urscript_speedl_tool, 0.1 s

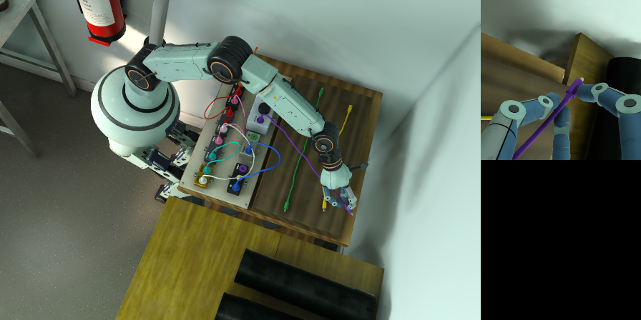R 421 1275 465, 37 79 -49, -46 -30 -83, 16, tips 0 -9 147, 26 15 146, -7 5 146. Base. Camera 2196, 7 90 43, 100 -8 0

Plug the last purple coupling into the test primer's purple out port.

speedl(in_tool([-0.008, -0.004, -0.007, 0.00, 0.00, 0.00]), a=5)
rq_move(230)
set_thumb([0.000, 0.000, 0.000])
set_index([-0.010, -0.005, 0.000])
set_middle([0.000, 0.000, 0.000])
set_base([0.000, 0.000, 0.00])
